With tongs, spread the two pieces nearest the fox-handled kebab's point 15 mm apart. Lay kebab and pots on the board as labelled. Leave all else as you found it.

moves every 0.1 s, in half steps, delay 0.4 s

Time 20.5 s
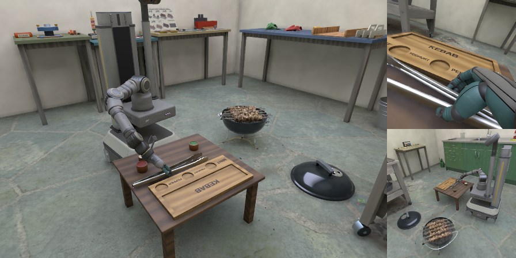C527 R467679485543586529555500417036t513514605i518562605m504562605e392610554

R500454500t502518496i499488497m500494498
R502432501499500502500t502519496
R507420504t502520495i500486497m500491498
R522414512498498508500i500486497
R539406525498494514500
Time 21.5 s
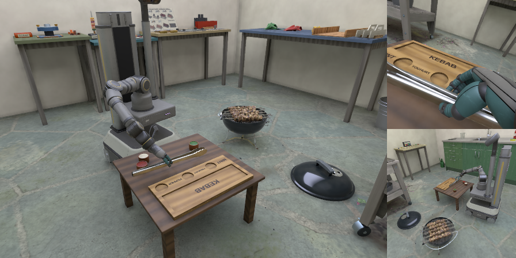C527 R469664486540587528556501417021t513523603i518556604m503556604e392597554

R615398610479474548500t501516495i499488496m500493498
R611402619472472548500
R605402626468470549500
R599404632464470548500
R591404639458470547500e581446584
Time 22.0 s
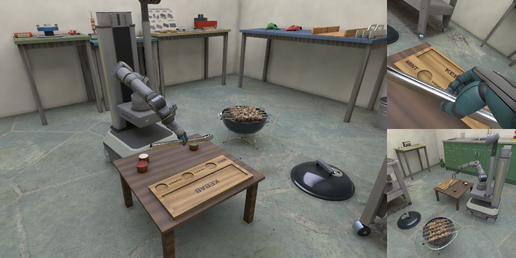C527 R487644500513596526565512425013t513526603i518552604m504552604e409574559

R583408645453468543500
R575410651448466540500
R567416659443466536500
R559424665439466533500
R549436671434466528500
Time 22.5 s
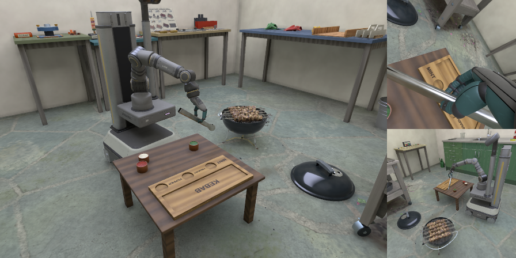C527 R506626523478597505574520435012t513527603i517551604m503551605e428558574

R540450674432464523500
R527474675430464514500
R518498671431466508500e531498556
R509514643443470503500
R503520611456476501500
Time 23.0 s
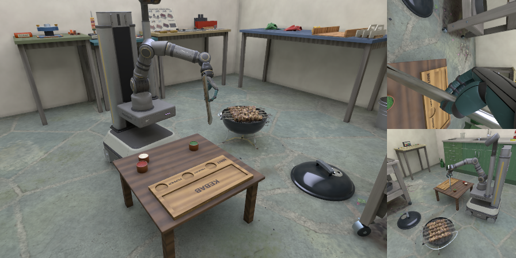C527 R519610552459583463582517446012t513527603i517551604m503551605e438551591

R500514568473486499500
hold
hold
hold
hold
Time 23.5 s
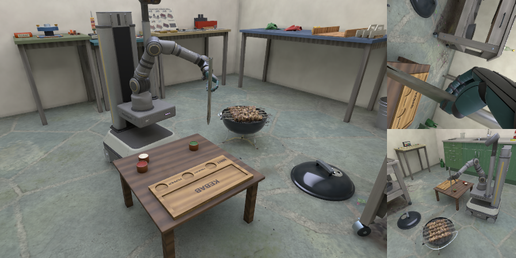C527 R523608581466556425592502460012t513527604i517551604m503551604e444550602

hold
hold
R501500498
hold
R499500498
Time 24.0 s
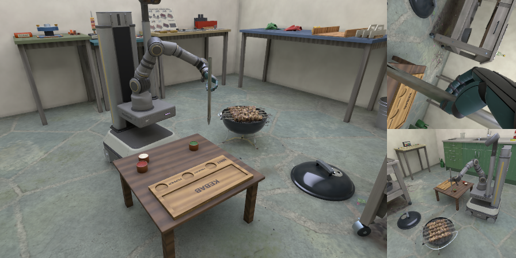C527 R523609586469552420593500463012t513527604i517551604m503551604e446551604

Rm501494498
hold
hold
B500501501
B500505508
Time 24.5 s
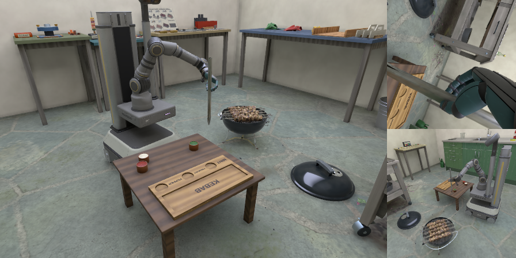C527 R523609586468552420593500463012t513527604i517551604m503551604e446551603

B499514522
B499526539
B498536554
B497543565
B495547572
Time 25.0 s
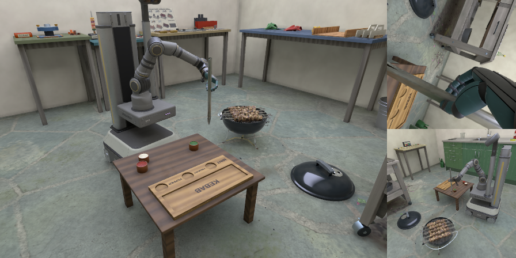C527 R523609587469552420593500464012t513527604i517551604m504551605e446551604

R500498500 B495549575
B496547573
B497543567
Rt500516495m500493497 B497537557
B498528544
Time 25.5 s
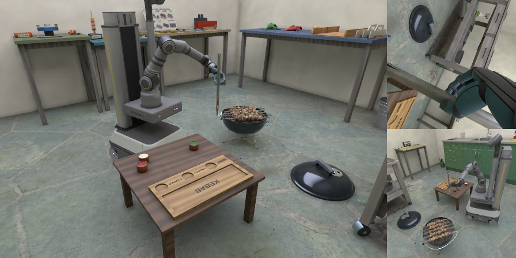C527 R540609623485552416598500482012t513527604i517551604m504551605e461551626

B499517527
hold
hold
hold
hold
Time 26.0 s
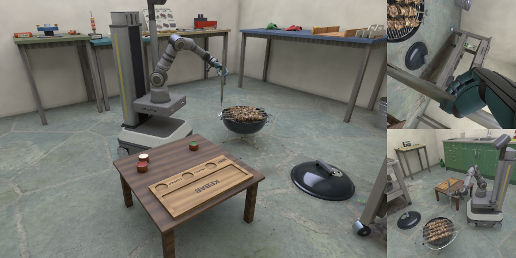C527 R551609669503552414600500504012t513527604i517551604m504551605e473551654

hold
R516510500
R535522501
R561540504
R579552505500498500500
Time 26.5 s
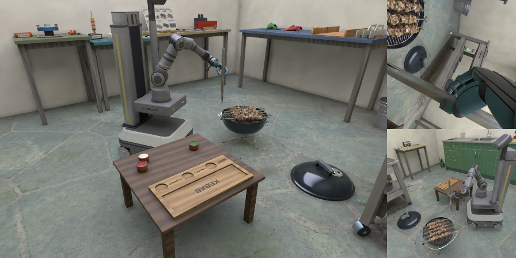C527 R551609672505552415600500506012t513526604i517551604m504551605e474551656

R592560506
R592562504
R579552505
R562540502
R537524502
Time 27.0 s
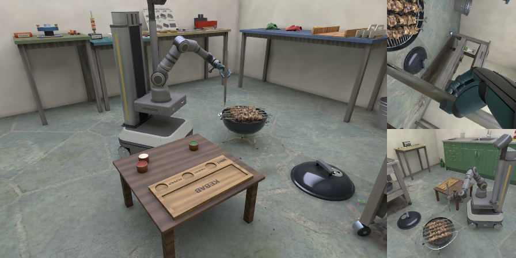C527 R558614673505552415600500505012t513526604i517551604m504551605e481556657

R519512499
hold
hold
R500498500
hold
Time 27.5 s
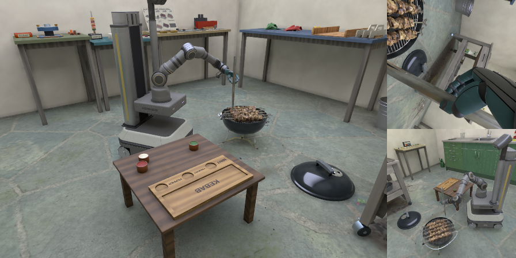C527 R573623674505552414600500506012t513526604i517551604m504551605e492567660

R502498501
R519506499t499516494i500490497
R539514500
R558522499500498500500
R565530499
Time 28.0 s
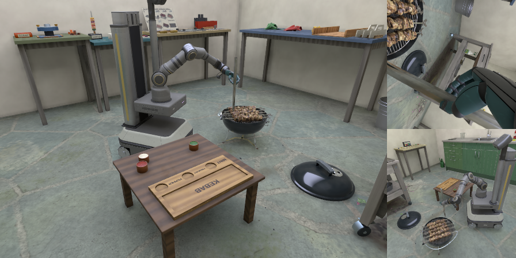C527 R574624674506552415600500506012t513526604i517551604m504551605e492567661

R554536500
R535542499
R516540500
R506536500
R501530498e511518499
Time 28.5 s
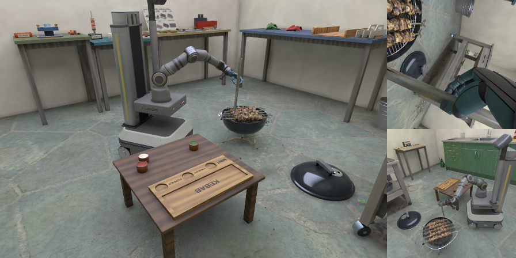C527 R581627674506552415600500507012t512526604i518550605m504551605e496573663

R500524500
R498518499
hold
hold
hold
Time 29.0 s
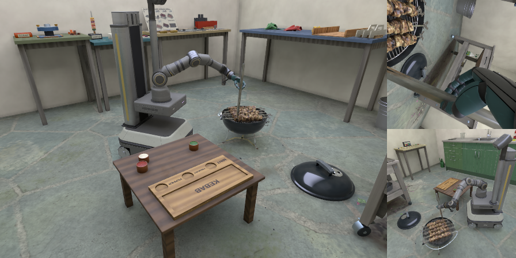C527 R585635674506551414600500507012t512526604i518550605m504551605e499580665

hold
hold
Rt501517494i499491497
R500496500
hold
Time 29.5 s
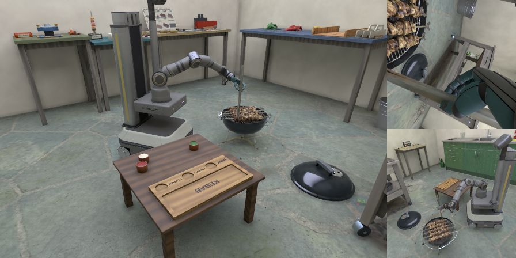C527 R585637674506551414600500507012t512526604i518550605m504551605e500581664

hold
hold
R500486500
R500474500
R501464502504500501500
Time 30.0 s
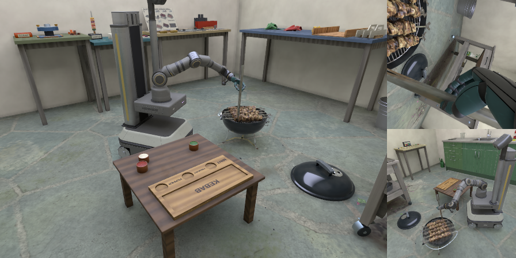C527 R585637674506551415600500507012t512526604i518550605m504551605e500581664

R505462505506500502500
R510466511510500501500
R513474514510500501500
R511482511508500500500
hold
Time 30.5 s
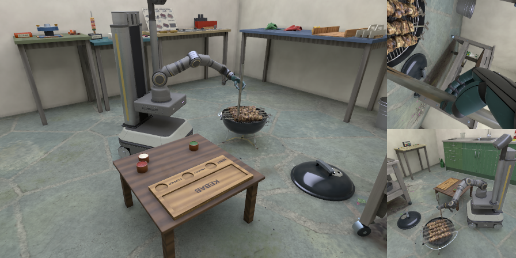C527 R585634675506552415600500507012t512526604i518550605m504551605e500580664

hold
hold
hold
R498504499496500499500
R498510499490500499500
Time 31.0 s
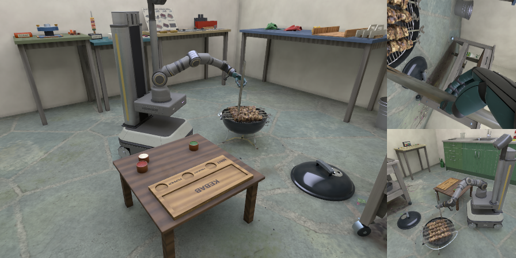C527 R587630677506556418600500507012t512526604i518550605m504551605e499579665

R498516501490500499500
R498516499492500500500
hold
hold
Rt502517494
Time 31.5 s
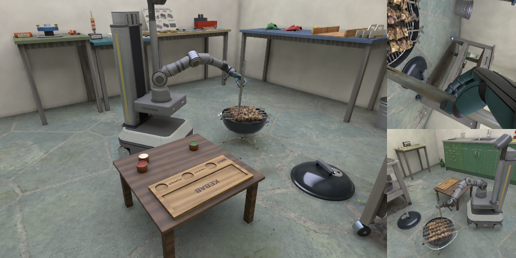C527 R587630677506555417600500507012t512526604i518550605m504551605e499580665

hold
hold
R501504498
R502508499
R502512499
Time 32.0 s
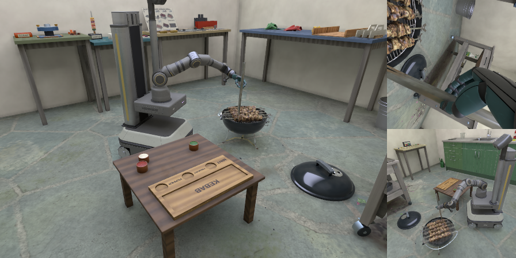C527 R587633677506552415600500507012t513526604i518550605m504551605e500581666

R501514498
R501514498
R501514498
hold
hold
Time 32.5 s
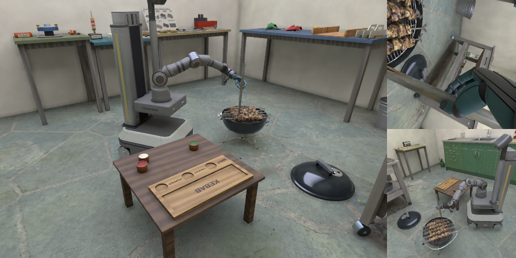C527 R587633677506552415600500507012t513526604i518551605m504551605e500582667

hold
R498498499
hold
hold
Rt501515495i499492497
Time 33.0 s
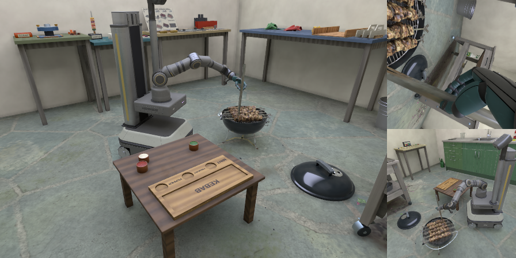C527 R588636677506552415600500507012t513526604i518551605m504551605e501583667

Rt501512496i499493497m500495497
Rt500510497i500495498
Rt500508498m500496498
Rt500507498i500496499
Ri500497499
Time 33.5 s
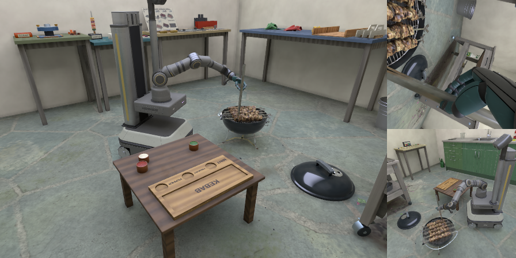C527 R587636677506552415600500507012t513526604i518551605m504551605e501583667

Rt500507498m500497498
hold
Rt500506498
Ri499497499m500496499
hold
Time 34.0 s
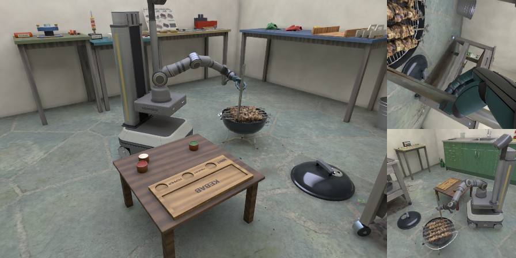C527 R587636677506552415600500507014t513525604i518551605m503551604e501583667

Rt501506499i499498500m500497499
hold
Rt500506499
Ri500497499
Rt500506499
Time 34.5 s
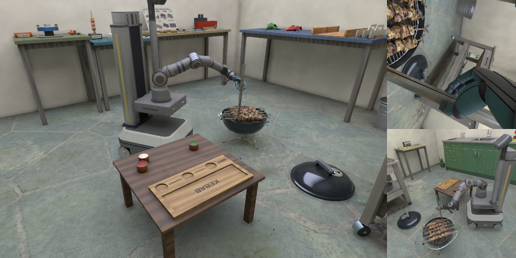C527 R587636677506552415600500507015t512524604i518552605m503552605e501583667

hold
hold
hold
Ri500498499
hold
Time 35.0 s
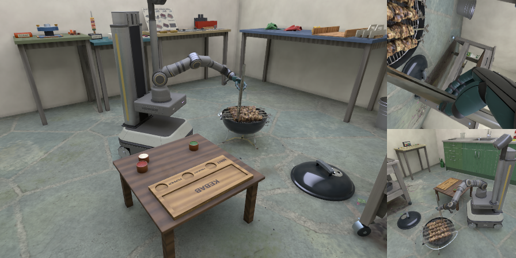C527 R587636677506552415600500507017t512523604i518552605m503552605e501583667

hold
hold
hold
hold
hold
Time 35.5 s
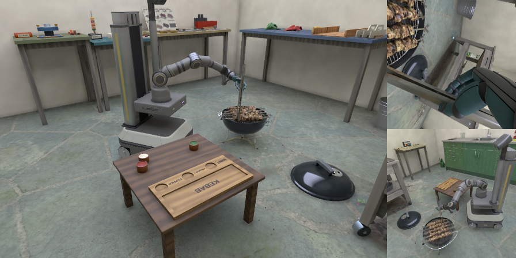C527 R587636677506552415600500507018t512523605i518553605m503553605e501583667

hold
Rt501506499m501497499
hold
hold
hold
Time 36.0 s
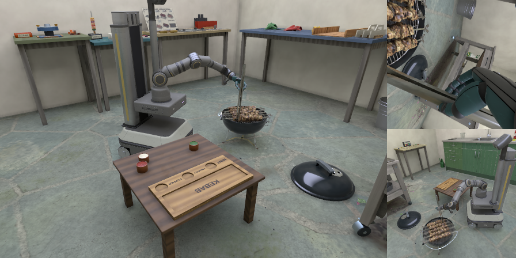C527 R587636677506552415600500507018t512522605i518553605m503553605e501583667

hold
hold
hold
Ri500498500
hold
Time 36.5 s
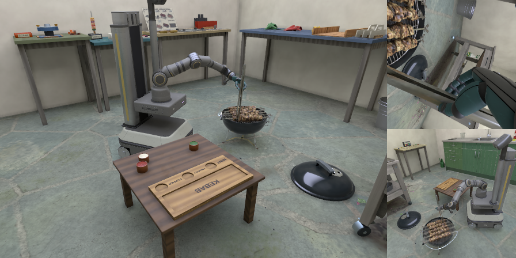C527 R587636677506552415600500507019t512522605i518553605m504554605e501583667

hold
hold
hold
Rt502512497i500493498m500494498
Rt502519494i499489496m500492497
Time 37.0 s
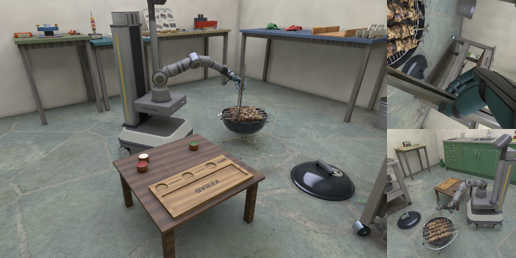C527 R587636677506552415600500507020t512522605i518554606m504554605e501583667

Rt503522492i499487495m500491496
hold
Rt502518494i499488496m500492497
hold
hold
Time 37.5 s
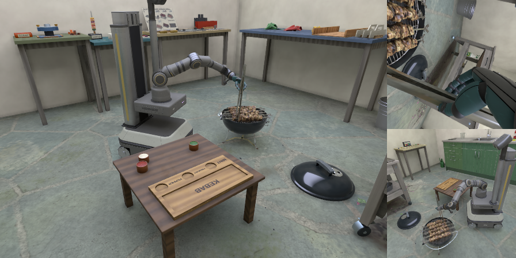C527 R587636677506552415600500507019t513522605i518553605m504554605e501583667

hold
R500476500
R500456500
R498434499
R492426498
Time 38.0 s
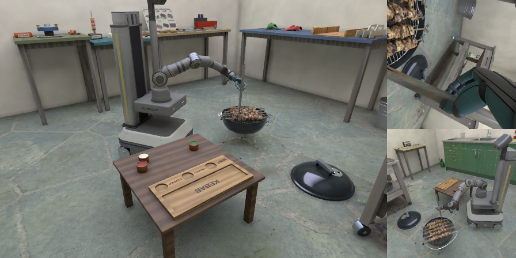C527 R587636677506552415600500507012t514527604i517551605m504551605e501583667

R472424497t500517494i500489496e479452480
R443428495
R405432493
R372434492498502499500
R351436491
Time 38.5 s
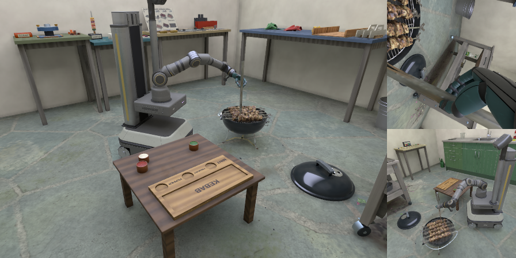C527 R587629677506552415600500507012t514526604i517551605m504550604e499579666

R347440490
R368450489
R397464491
R436478493
hold
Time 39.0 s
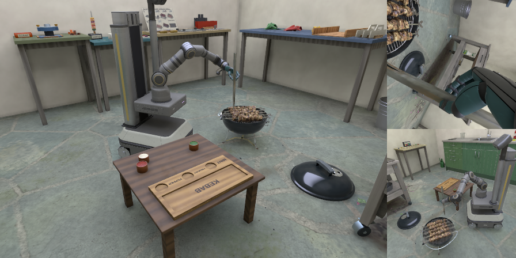C527 R570616676507552415600500508012t514526604i517551605m504550605e488563660

Rt499517494
hold
hold
hold
B500497496
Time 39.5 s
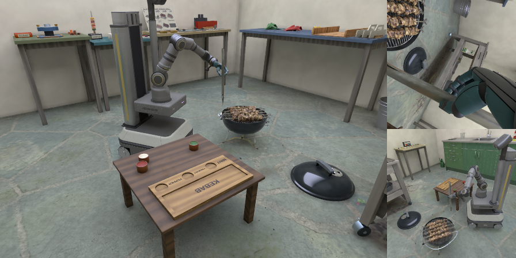C527 R551609674506552415600500507012t514526604i517551605m504550604e474551657

B500490485
B500480469
B499469453
B498460439
B497454430
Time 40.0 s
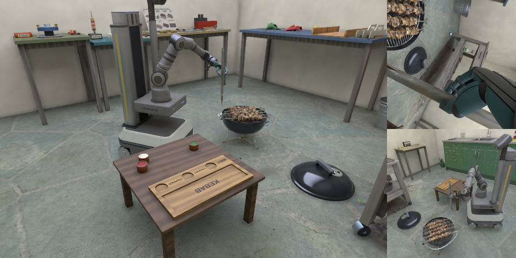C527 R551609674505552414600500506012t514526604i517551605m504550605e474551657

Rt498517494 B497452426
B497452426
B497455430
B498461439
B499469452
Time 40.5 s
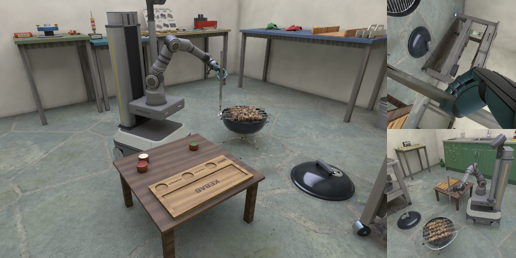C527 R544609638491552415599500489012t514526604i517551605m504550605e465551635

B500479468
B500490484
hold
hold
hold
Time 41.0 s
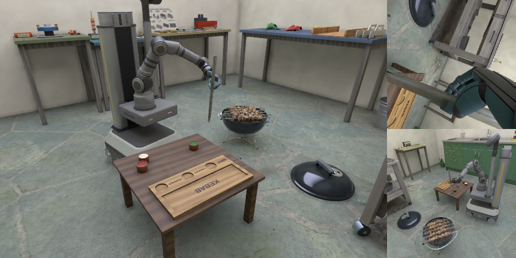C527 R526609593472552419594500467012t512526604i517550605m504551605e449551608

hold
R499490473510506501500
R499480444521512499500
R498472400538520498500
R494472368551526495500t501517494i500490496
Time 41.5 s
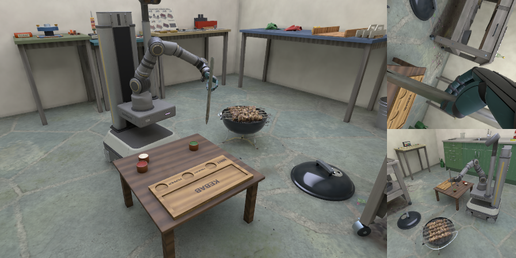C527 R523609589469552420593500464012t512526604i517550605m504551605e446551606

R488488344560532491500
R481510333566534487500
R469532332565536480500
R460548334563536475500e472520420
R451560338560534471500
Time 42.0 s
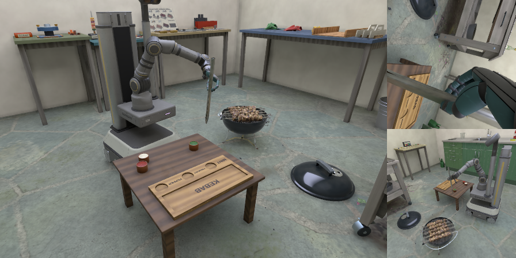C527 R523607577463563432590506457012t512526604i518550605m504551605e443550603

R443568342555534465500
R435574348552534462500
R428578354546534459500
R420582360541532455500
R414586365537532454500e425550418
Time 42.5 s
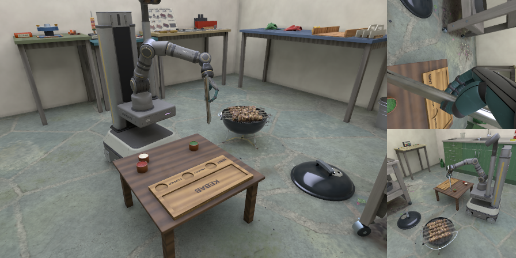C527 R517613547461588474580518442012t512526604i518550605m504551605e438553589

R406588371531530453500t502517494i499491497e414560419
R400588378527530453500e405570423
R394586385523528452500
R389586389519528453500
R381586395517526453500
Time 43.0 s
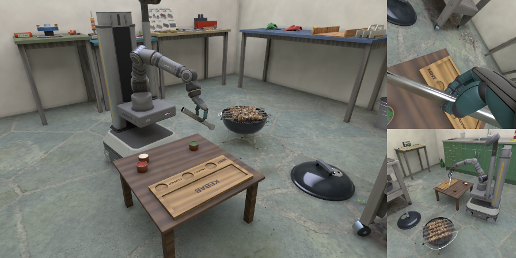C527 R505629521485598510571518432012t512526604i518550605m504551605e427559573

R379588403513526454500
R384594415510524457500
R397600429506522462500
R426594451505516474500
R456582472
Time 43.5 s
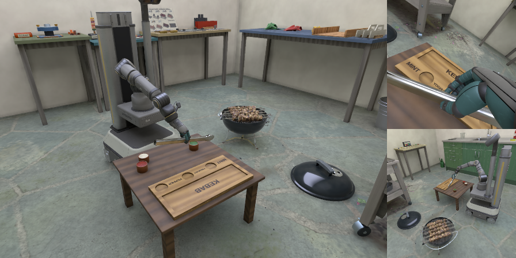C527 R486646499519595526561509422012t512526604i518550605m504551605e408575560

R480554488502504494500
hold
hold
hold
hold
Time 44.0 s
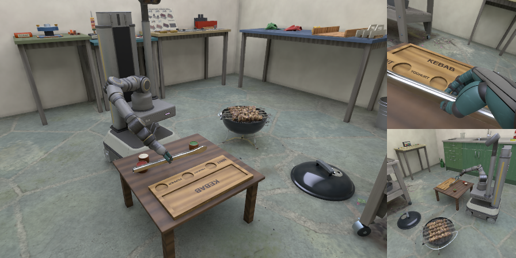C527 R469664486543586527552501415012t512526604i518550605m504551605e393596555

hold
R497514497502498494500t503517494i499490496
R491528494505498491500
R490538491505498489500
R491536494505498491500
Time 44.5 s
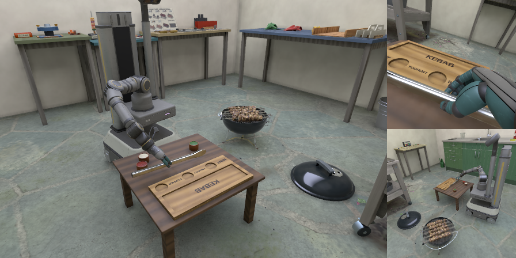C527 R468668485544586527551500414012t512526604i518550605m504551605e393599555

R495534497
R498532499
R500530500
R500528500
R500520500
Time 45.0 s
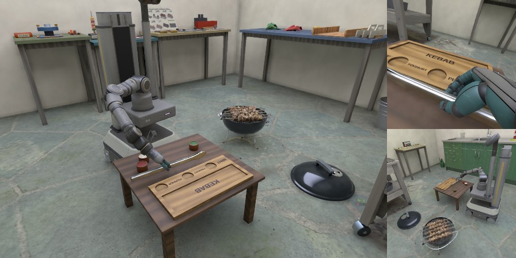C527 R467672484548583529552500415012t513526604i517550605m504551605e392606555

hold
hold
R500500500
hold
hold
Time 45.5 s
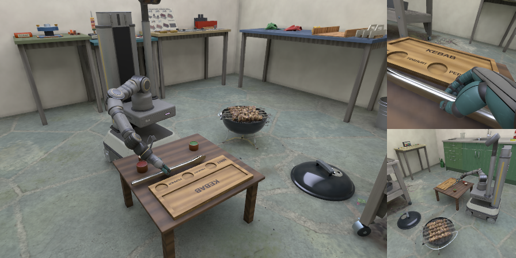C527 R466678484548582530553500415012t513526604i517550605m504551605e393611554

R500500500t501509497i500495498m500497498
Rt500499500i500499500m500499500
Ri500501500m500501500
Rt500501500i500500499m500501500
Rt501506499i500499499m500500499
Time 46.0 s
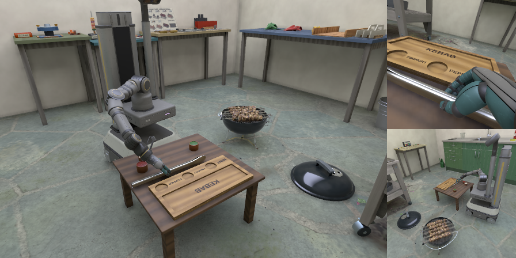C527 R466679484548582530553500415012t513526604i517550605m504551605e393611554

Rt501507499i500498499m500499499
Rt500503498i500504499m500505498
Rt500498498i500510499m500511498
Rt500493499i500515499m500516498
Rt500493499i500514498m501515498
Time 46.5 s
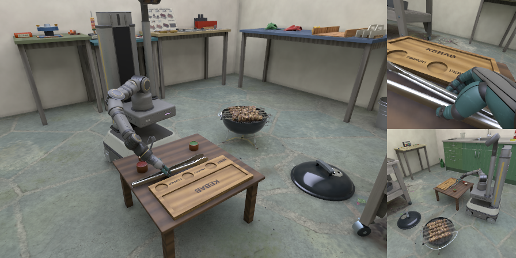C527 R466679484548582530553500415031t513514605i518558606m503558606e393611554

Rt500494500i500507500m501514499
Rt500498500i500500501m500511499
Ri500497501
Rm499504500
Rm499502501
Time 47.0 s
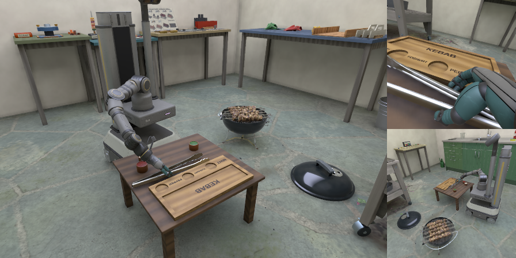C527 R466679484548582530553500415054t513507604i518574605m503571604e393611554

Rm499500501
R500486500m499498501
R500464500m499497501
R500438500m500496501
R500418500m500496501
